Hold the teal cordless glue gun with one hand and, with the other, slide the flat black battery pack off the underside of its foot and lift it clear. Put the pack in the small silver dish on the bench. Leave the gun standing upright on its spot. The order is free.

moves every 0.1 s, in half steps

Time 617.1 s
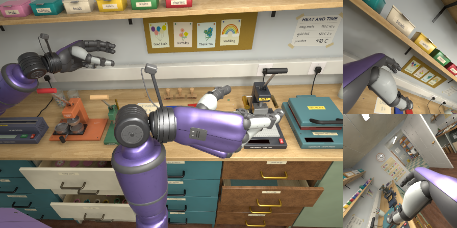C541 R549605377568519571572503431095t527497718i527660719m511577630r483570616l463568604e472707308 L416625505594531516518496402142t526503718i541336719m511332719r483430615l463432605e256666437

R518512540527480482500t500513500i500487500 L558514474500502506500t500488500i500512500m500512500
R519514543527478482500t500513500i500487500 L566524470t500489500i500512500m500512500e542496502
R528520546527478482500t500512500i500487500 L574526477500502506500t500489500i500512500m500512500e542500500
R530524549527478482500t500511500i500495500 L579532475499504508500t500489500i500512500m500512500e546500497
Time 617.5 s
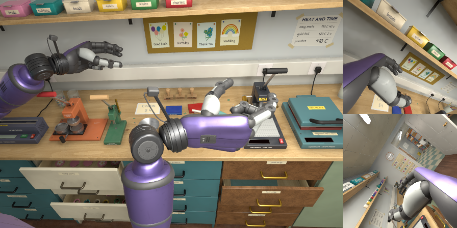C541 R550603387558495582582505443070t527514718i527643719m511577630r483570616l463568604e469715288 L425626500593533516517498402112t526489718i541353719m511348719r483430615l463432605e266665437

R510512495494504504500t500511500i500495500 L502506507500500500500t500490500i500512500m500512500e481502500
Rt500499500i500499500 L478502520t500490500i500512500m500512500e458504500
R493494485t500500501i500495500m500500497r500501497l501500498 L480502516499500497500t500490500i500510500m500512500e470500500
R496494494t500499500i500494500m500499494r500500495l501501496 L500500494t500490500i500505500m500511500
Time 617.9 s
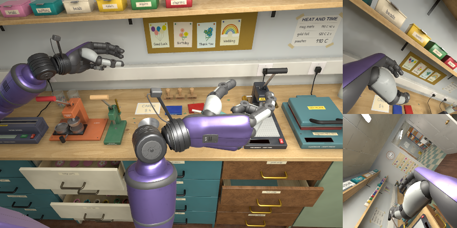C541 R550604390556495582583504444059t526521718i527636719m511577629r483570615l463568604e470714290 L426628503593534516518497402080t526474718i541370719m511365719r483430615l463432605e264665437

R510504482t500503500r500500495l501501495 L510494482t500490500i500503500m500505500
Rt500508499i500494499m500500495r500501495l500501496 Lt500501500m501500500
R501502498t500519498i501485498m501501495r500501496l500501496 L501504498t500491499i500507499m500505499r500499498l500499497
R503502499502500501500t500503500i500501500m500500506r500500505l500499505 Lt500497500i500501500m500502500r500499500l500499500
